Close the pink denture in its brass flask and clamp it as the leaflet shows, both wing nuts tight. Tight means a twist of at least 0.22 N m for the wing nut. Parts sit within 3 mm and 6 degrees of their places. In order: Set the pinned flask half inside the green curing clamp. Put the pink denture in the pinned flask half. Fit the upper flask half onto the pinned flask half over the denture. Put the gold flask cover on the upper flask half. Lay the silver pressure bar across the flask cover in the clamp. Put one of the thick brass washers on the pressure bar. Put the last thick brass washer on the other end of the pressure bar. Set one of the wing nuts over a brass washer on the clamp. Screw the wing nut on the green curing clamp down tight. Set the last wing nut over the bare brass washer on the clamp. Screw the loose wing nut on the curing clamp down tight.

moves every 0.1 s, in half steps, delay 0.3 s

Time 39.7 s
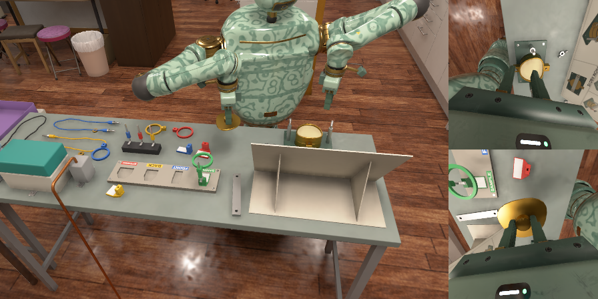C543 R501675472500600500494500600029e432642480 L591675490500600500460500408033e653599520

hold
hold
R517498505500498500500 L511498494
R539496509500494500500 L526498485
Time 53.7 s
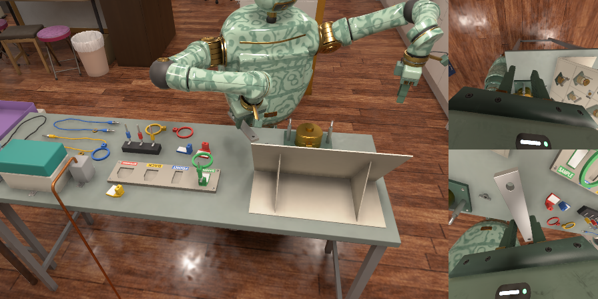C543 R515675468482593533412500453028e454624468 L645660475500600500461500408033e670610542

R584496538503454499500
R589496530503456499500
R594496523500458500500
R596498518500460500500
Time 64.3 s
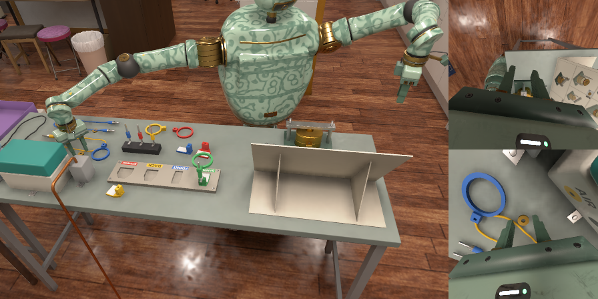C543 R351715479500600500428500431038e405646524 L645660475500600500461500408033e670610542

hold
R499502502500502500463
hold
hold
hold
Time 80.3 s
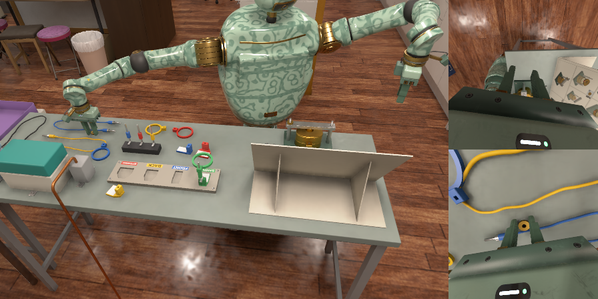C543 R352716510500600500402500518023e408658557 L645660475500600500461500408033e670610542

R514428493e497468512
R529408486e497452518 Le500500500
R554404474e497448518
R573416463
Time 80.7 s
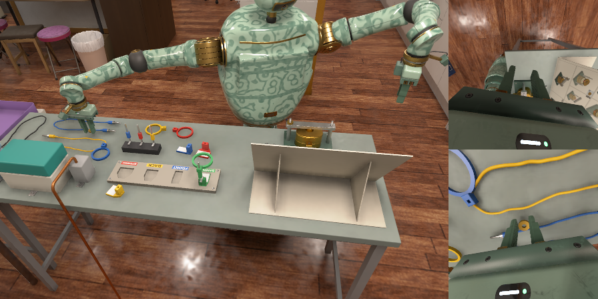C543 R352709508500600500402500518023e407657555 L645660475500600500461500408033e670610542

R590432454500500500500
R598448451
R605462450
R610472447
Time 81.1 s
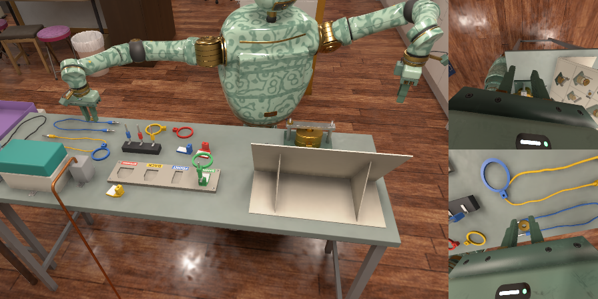C543 R365690501499600500402499518023e407647559 L645660475500600500461500408033e670610542

R612482446
R614488449
R615492451501498498500
R616496452e491510449
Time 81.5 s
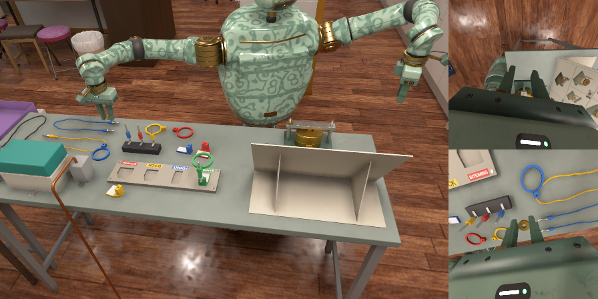C543 R387683490499600500402499518023e407644559 L645660475500600500461500408033e670610542

R618498455e492514441
R618498455499500497500
R618498459
R619496462
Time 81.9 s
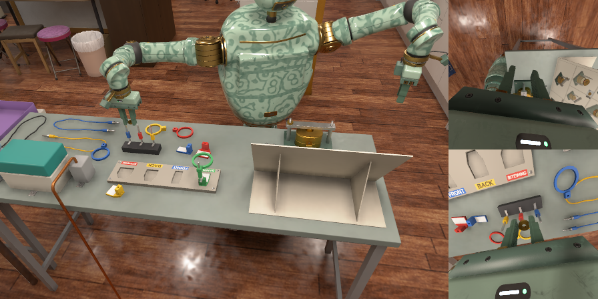C543 R412681480499600500401499517023e405645551 L645659475500600500461500408033e670610542

R619498466
R622498470
R621498473
R621496478
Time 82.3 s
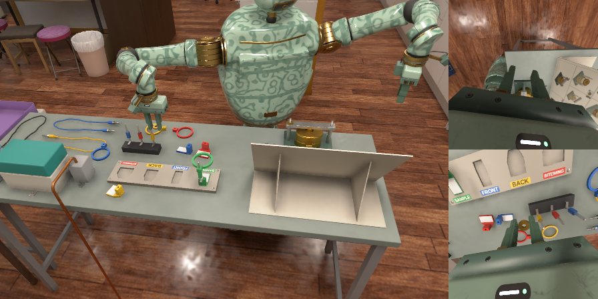C543 R437681471499600500401499517023e404645535 L645659475500600500461500408033e670610542

R624496481
R624498486e547466394
R623498489499498497500e559466397
R622496491
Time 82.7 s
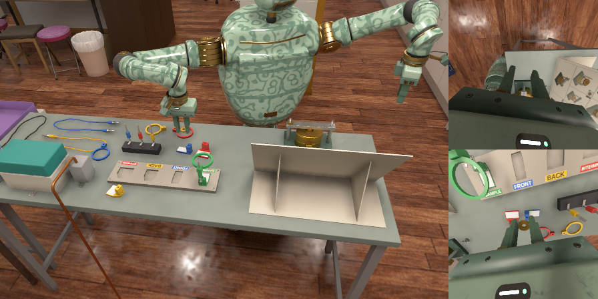C543 R463681466499600500401499517023e408639514 L645660475500600500461500408033e670610542

R624496496
R626496499500500500500
R624498503
R623498506
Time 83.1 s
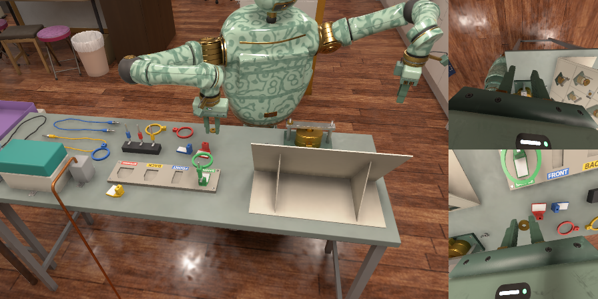C543 R490680463500600500401500516023e420633492 L645660475500600500461500408033e670611542

R625498512499500497500
R624498514
R625498516e619486457
R624498518e618482470
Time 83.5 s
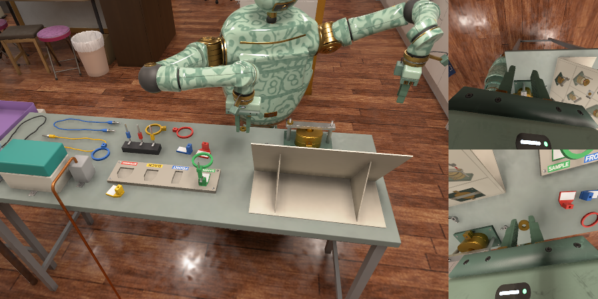C543 R516680465499600501401499516023e442630472 L645660475500600500461500408033e670611542

R625498522e625490479
R625498522
R622500524
R623500526499498497500
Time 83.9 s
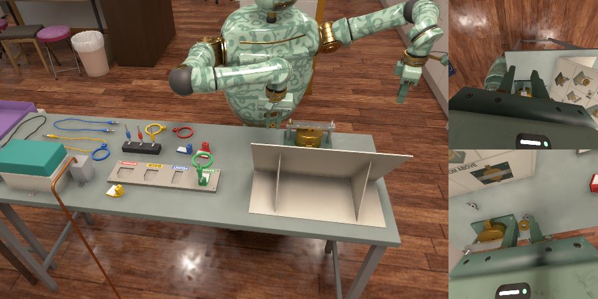C543 R543680469500600501401499515023e467628463 L645660475500600500461500408033e670610542

R622502528
R620502529
R610506527
R598508525496500498500
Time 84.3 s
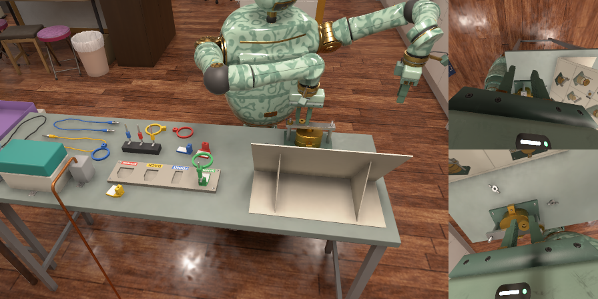C543 R569680474500600501401500514023e494627462 L645660475500600500461500408033e670610542

R573512517
R549512511
R524508505
hold
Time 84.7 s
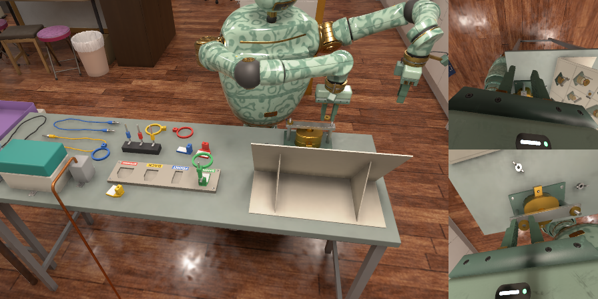C543 R591681480499600501401499514023e517628470 L645660475500600500461500408033e670610542

R500500500
hold
hold
hold
hold
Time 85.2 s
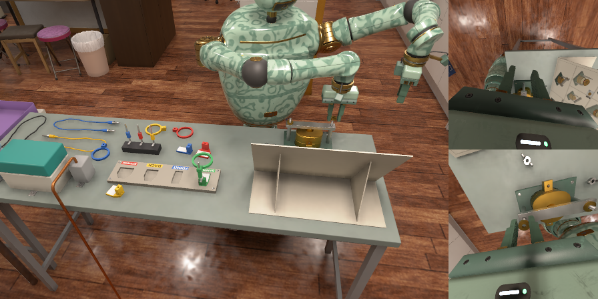C543 R596683481500600500401500515023e523629473 L645660475500600500461500408033e670610542

hold
R499502502501500498500
R501504503
R501506503
R500508504502500501500
R500510504
R499510502
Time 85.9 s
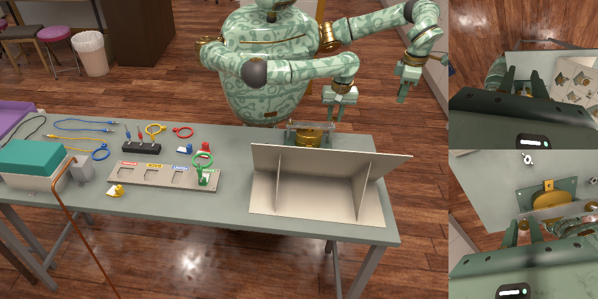C543 R596683481501600501401501515023e523629473 L645660475500600500461500408033e670610542

R500510500
R499508502
R499498502
R500496500
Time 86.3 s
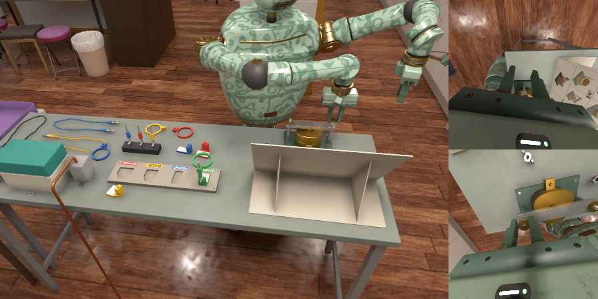C543 R596686482501600502401500514023e523631473 L645660475500600500461500408033e670610542

hold
hold
hold
hold
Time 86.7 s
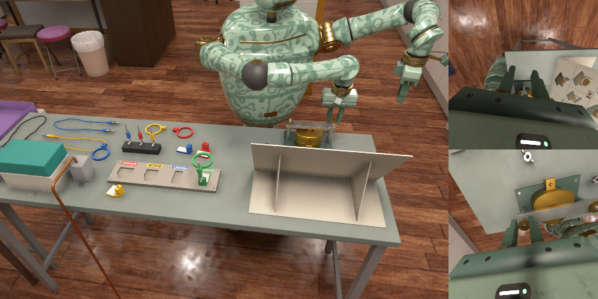C543 R596686482501600502401500515023e523631473 L645660475500600500461500408033e670610542

R499494502
R499488502
R500484500
R500486500
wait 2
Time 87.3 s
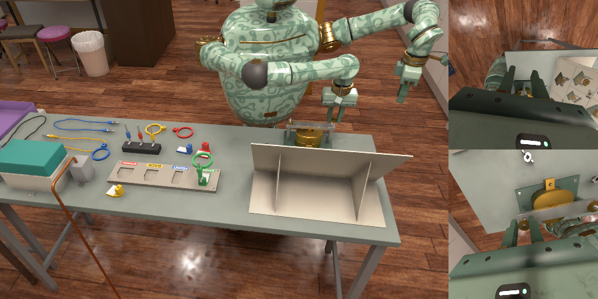C543 R596685482501600502401501514023e523630473 L645660475500600500461500408033e670610542

hold
hold
hold
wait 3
R499502502
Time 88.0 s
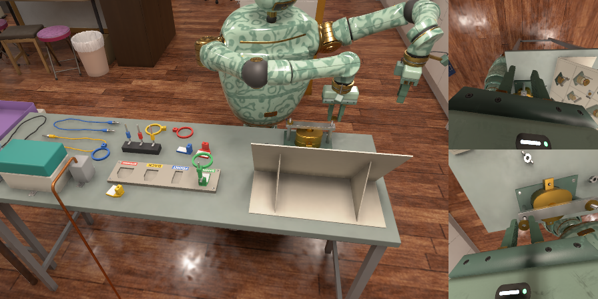C543 R596683482501600502401500514023e523629473 L645660475500600500461500408033e670610542

R499506502
R497508501
R497508501
R500510500
R500510500
R499510502
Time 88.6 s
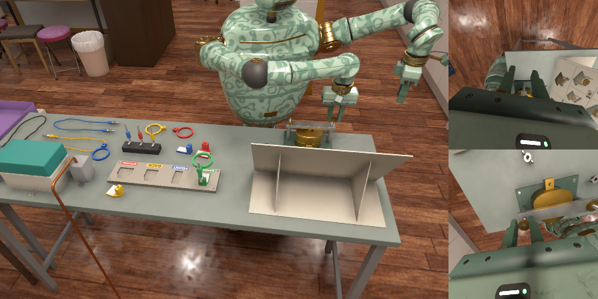C543 R596685482501600502401500514023e523630473 L645660475500600500461500408033e670610542

R499512502
R499512502
R499510502
R500508500
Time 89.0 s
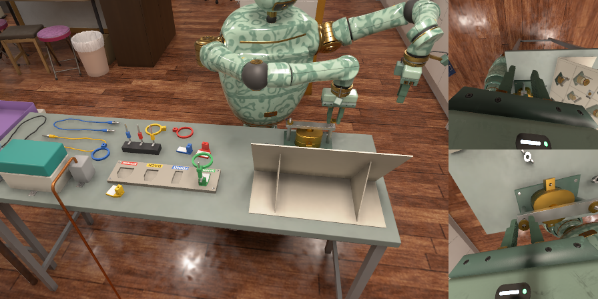C543 R596687482501600502401500515023e523631473 L645660475500600500461500408033e670610542

R500508500
R499510502
R499508502
R499506502
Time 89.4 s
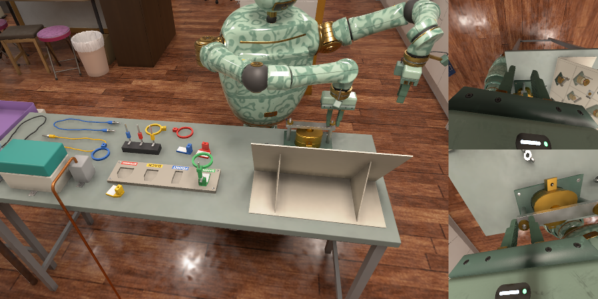C543 R596689482501600502401501515023e523633473 L645660475500600500461500408033e670610542

hold
hold
R499498502
hold
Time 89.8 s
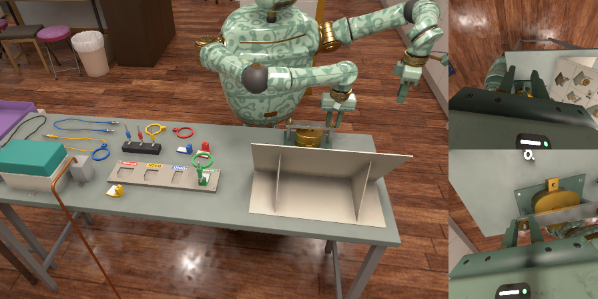C543 R596691482501600501401501515023e524634472 L645660475500600500461500408033e670610542

hold
R500500500
R500500500500500500510
R500500500500500500509
hold
R499498502
R499492502
R497480501
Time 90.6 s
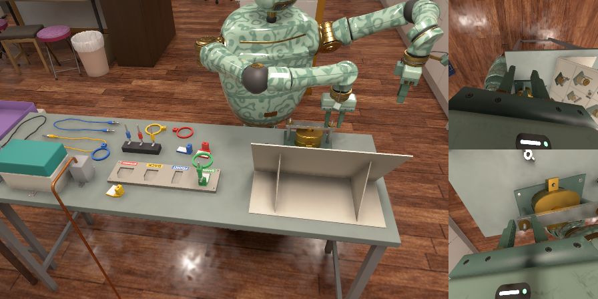C543 R596691482501600502401500515032e524634472 L645660475500600500461500408033e670610542

R493478491500496500500
R482494465500488500500
R470514440500472500500
R463528431499450502500
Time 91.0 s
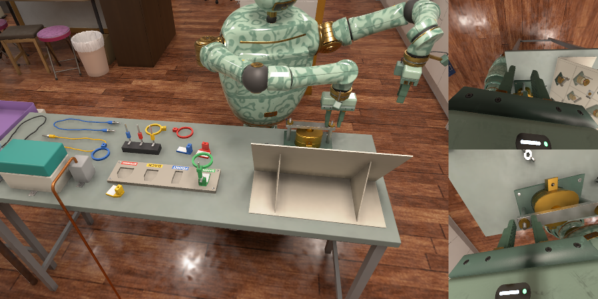C543 R596689482501600502401500515032e523633473 L645660475500600500461500408033e670610542

R462536429497434501500
R463540431498430499500
R466546434500436500500
R472550446500456500500
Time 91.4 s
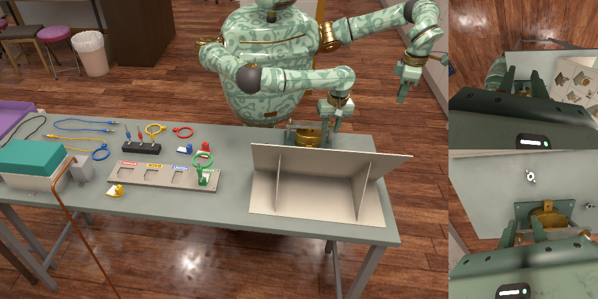C543 R591691471500600501400500493032e518633469 L645660475500600500461500408033e670610542

R478552459498476499500
R487542478
R493528491
R499512497
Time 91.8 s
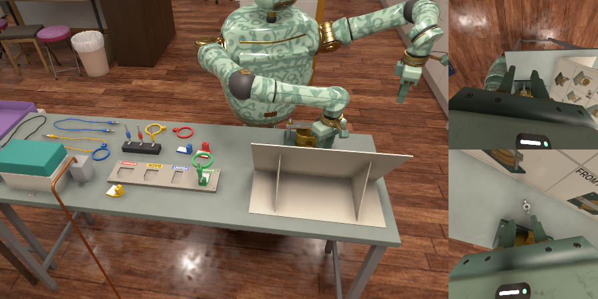C543 R584701457500600501413500451032e512637466 L645660475500600500461500408033e670610542

R500502500
hold
hold
hold
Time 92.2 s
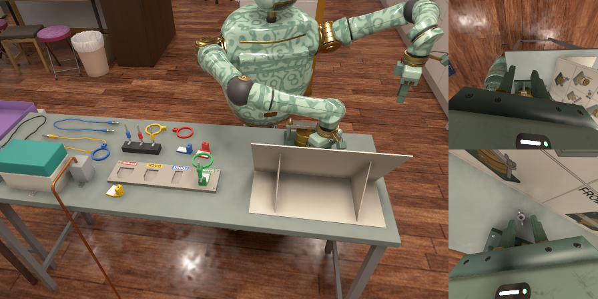C543 R582708454500600500415500448032e511640466 L645660475500600500461500408033e670610542

R503504503
R506512507502498501500
R506522507
R502528505
R501528503
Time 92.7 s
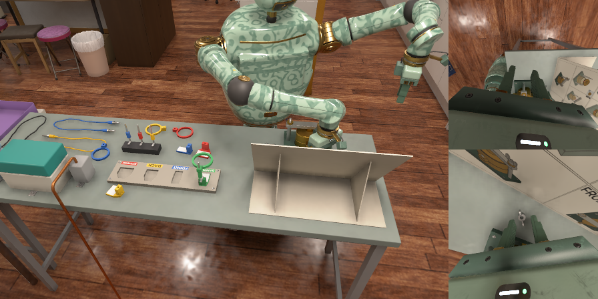C543 R583709454500600500415500448032e511641466 L645660475500600500461500408033e670610542

R499522502
R499514502
R500508500
R500504500
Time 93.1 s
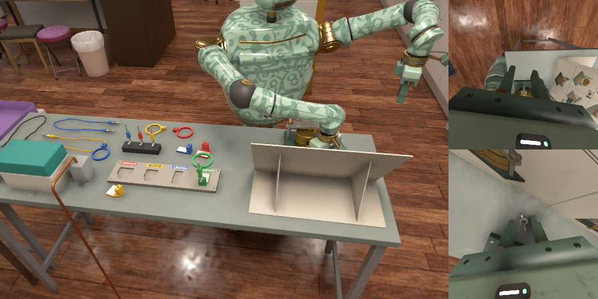C543 R583715455500600501415500447032e513644467 L645660475500600500461500408033e670610542

hold
hold
R499498502499500502468
hold
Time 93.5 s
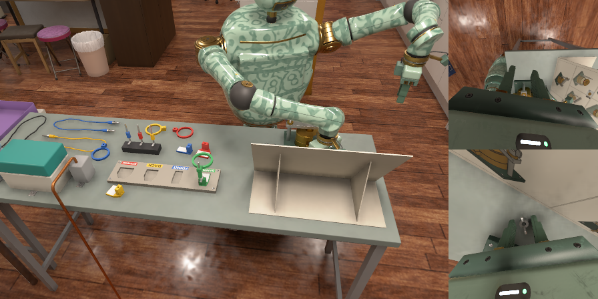C543 R583716455500600501415500447032e513646467 L645660475500600500461500408033e670610542

R500498500
hold
hold
hold
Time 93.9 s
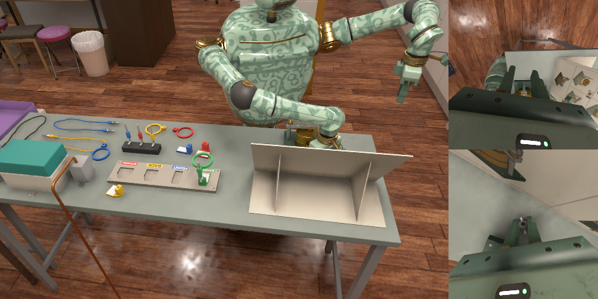C543 R583716455499600500415499447017e514646467 L645660475500600500461500408033e670610542

R499484502
R499468502
R497444503
R495426507500502500500
R492410514500504500500
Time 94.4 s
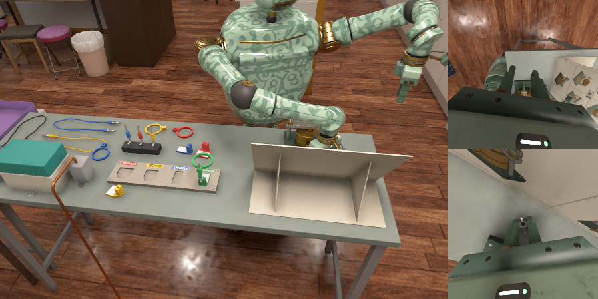C543 R583715455499600500415499447017e514645467 L645660475500600500461500408033e670610542

R487408523500506500500
R474412537502510501500
R464424550503512499500
R454444566503512499500e453476489
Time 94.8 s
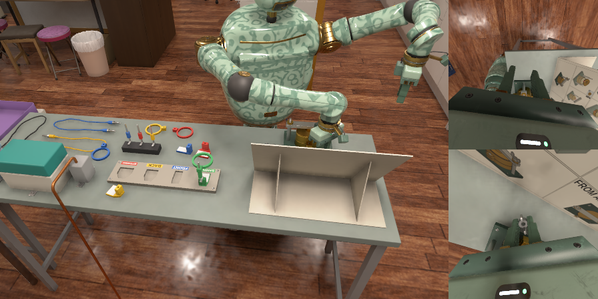C543 R583700456500600500415500448017e511635466 L645660475500600500461500408033e670610542

R447466578502512501500e453488489
R443488583502512501500
R443498583502510501500
R448502574504508502500
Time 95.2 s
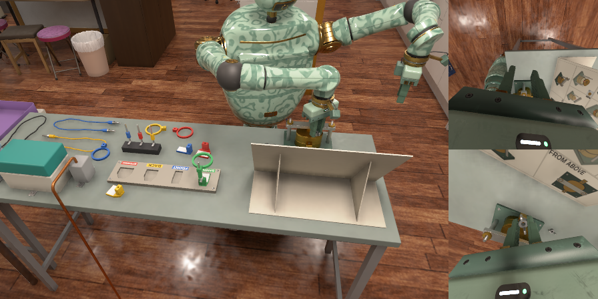C543 R575684466501600500411501455017e502626464 L645660475500600500461500408033e670610542

R458502561504506502500
R471502544502504501500
R479502530
R489500517
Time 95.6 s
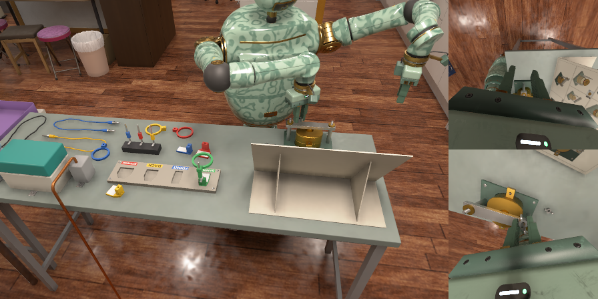C543 R564683483501600500408501462017e493626463 L645660475500600500461500408033e670610542

hold
hold
hold
hold
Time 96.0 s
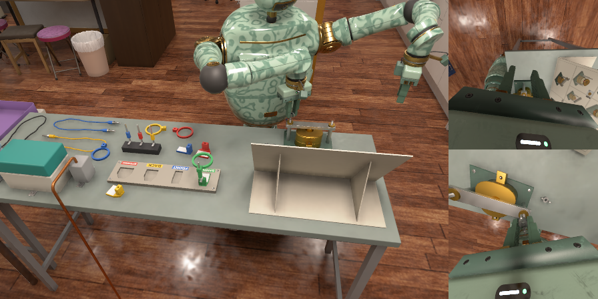C543 R559683490501600501407501463017e491626462 L645660475500600500461500408033e670610542

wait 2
R500500500
R500502500
R498504499
R498506499
R498508499497502501500
R499510502
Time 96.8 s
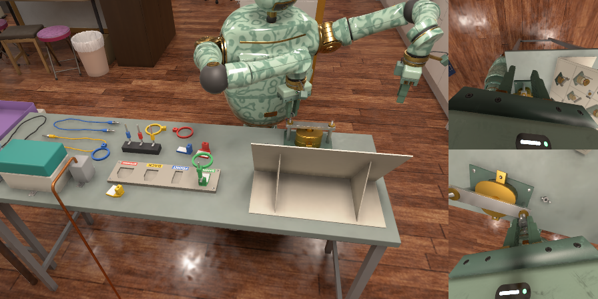C543 R559683490500600501407501463017e491626462 L645660475500600500461500408033e670610542

R499510502500500500500
R500510500
R500508500
R499508502
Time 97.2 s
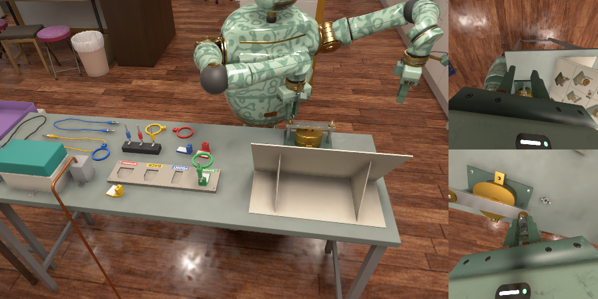C543 R559685489500600500407500464017e491627462 L645660475500600500461500408033e670610542

R499508502
R499508502
R499506502
R500504500
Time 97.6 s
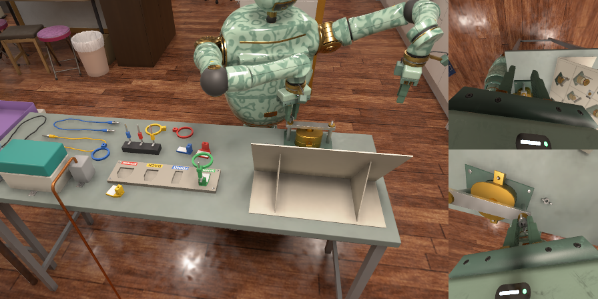C543 R559687489500600501407500464017e491629462 L645660475500600500461500408033e670610542

R500502500
hold
hold
R500502500500500500523
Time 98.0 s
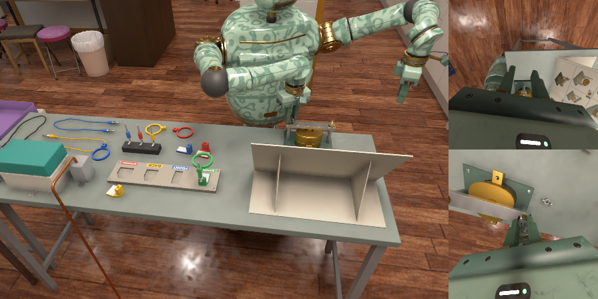C543 R559689489500600501407500464017e492630462 L645660475500600500461500408033e670610542

hold
hold
hold
R500498500
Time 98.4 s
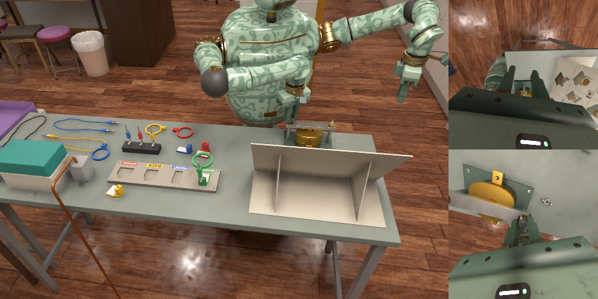C543 R559689489500600501407500464034e491630462 L645660475500600500461500408033e670610542

R499492487498500499500
R496486472499500497500
R486486464499496497500
R476490464500492500500
R464494481500492500500
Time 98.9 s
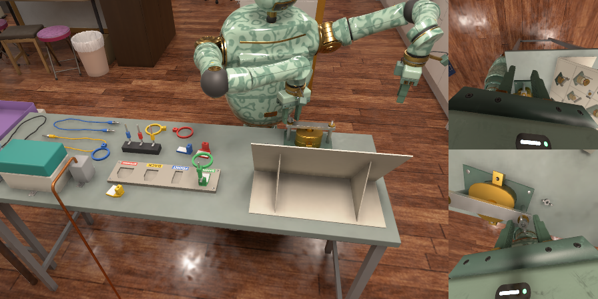C543 R559689488500600500407500464040e491629462 L645660475500600500461500408033e670610542

R458498502500492500500
R460498525500492500500
R469500544499490502500
R493500549499490502500
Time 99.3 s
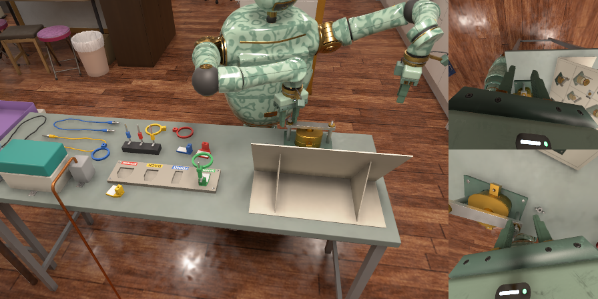C543 R554687482501600500408501460041e484628461 L645660475500600500461500408033e670610542

R514500545502490501500
R531500524502492501500
R542498504500492500500
R541498478500490500500
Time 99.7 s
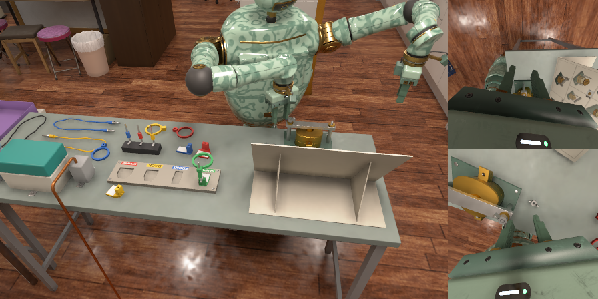C543 R549687488501600499411501454040e481627461 L645659475500600500461500408033e670610542

R534500458500490500500
R514500450499492497500
R493500454499492497500
R471500471500492500500
